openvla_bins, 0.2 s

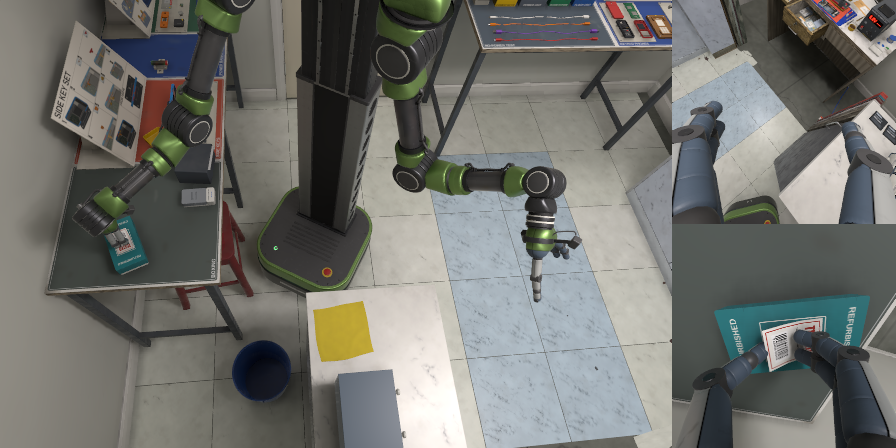R -664 37 1364, -5 48 88, 47 78 -40, 25, tips 0 -23 145, 12 19 147, -12 19 147. L 521 122 1087, 42 76 50, -61 64 -46, 126, tips 0 75 145, 12 -74 147, -12 -74 147. Base. Camera 1332, 6 -46 -89

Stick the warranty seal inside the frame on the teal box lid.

128 129 130 138 124 131 68 128 127 128 128 128 128 128 128 128 128 128 128 128 128 128 255 128 128 128 128 128 128 128 128 128 128 128 128
